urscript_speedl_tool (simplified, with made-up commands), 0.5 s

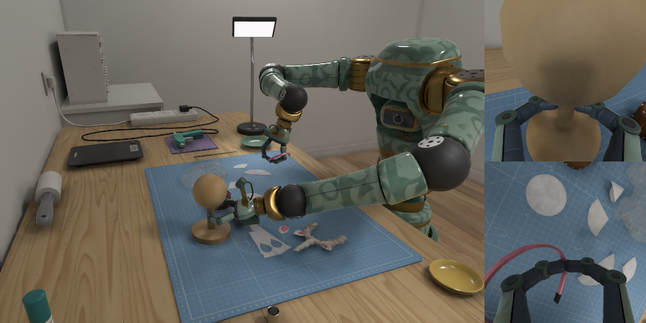R 70 339 794, -33 94 -12, -76 -19 62, 0, tips 0 -4 84, 0 4 84. L -68 359 582, -97 21 9, 9 0 100, 11, tips 0 12 84, 0 -10 85. Camera 1160, 0 39 92, 100 0 0

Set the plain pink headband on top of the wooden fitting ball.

right: speedl(in_tool([-0.036, -0.013, 0.054, -0.02, -0.42, 0.04]), a=5)
right: rq_move(255)
right: set_thumb([0.000, 0.000, 0.000])
right: set_index([0.000, 0.000, 0.000])
left: speedl(in_tool([0.000, -0.001, 0.000, 0.00, 0.00, 0.00]), a=5)
left: rq_move(255)
left: set_thumb([0.000, 0.000, 0.000])
left: set_index([0.000, 0.000, 0.000])
